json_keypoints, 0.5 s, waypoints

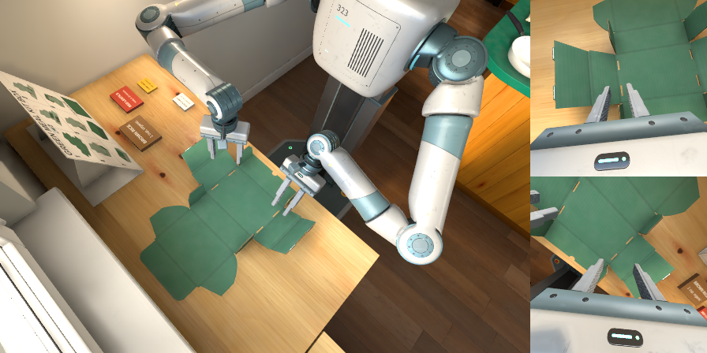R 491 -114 129, 0 0 -100, 56 -83 0, 70. L 466 110 62, 49 0 -87, -1 -100 0, 37. Base. Camera 832 271 983, -39 -26 -88, -68 73 9
{"right": {"points": [490.7, -113.7, 249.3, 465.7, -76.7, 129.1, 516.5, -151.1, 129.4]}, "left": {"points": [407.8, 110.4, 166.7, 466.1, 81.7, 61.8, 466.5, 139.2, 62.0]}, "base": [0.0, 0.0, 0.000]}

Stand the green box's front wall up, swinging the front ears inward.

{"right": {"points": [490.5, -112.9, 249.6, 465.8, -76.8, 129.1, 517.2, -150.7, 130.1]}, "left": {"points": [329.2, 110.9, 128.6, 420.7, 81.3, 51.3, 421.0, 138.8, 51.1]}, "base": [-0.1, 0.0, 0.000]}
